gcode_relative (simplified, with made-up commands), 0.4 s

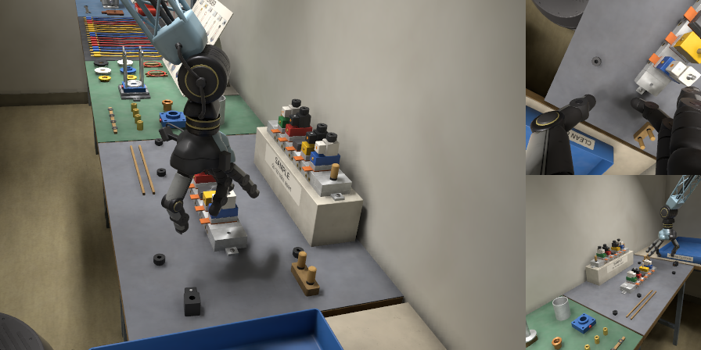R 442 -510 127, 0 0 -100, 99 15 0, 61, tips 0 -43 176, 30 116 165, 0 41 178, -30 125 157. Camera -73 -1199 681, 62 63 -47, 74 -66 9

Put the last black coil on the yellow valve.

G91 G1 X-51.8 Y-60.6 Z-22.0 A0.3 B0.1 C35.2 S61.1
